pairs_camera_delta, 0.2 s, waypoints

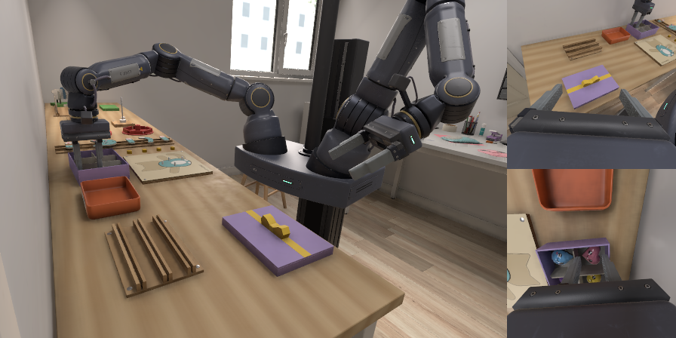R -457 -14 831, -7 95 32, -80 14 -59, 39. L 177 -14 575, -85 51 12, -6 -33 94, 110. Base. Camera 1115, 7 -94 -32

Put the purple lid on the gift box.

R: position x=+7 y=-39 z=-16 rotation rx=-0.1 ry=+0.0 rz=+0.0 grip=+5 | L: position x=+32 y=+7 z=-14 rotation rx=+0.3 ry=-3.6 rz=-1.3 | base forward=+1 left=+0 turn_left=+0.0
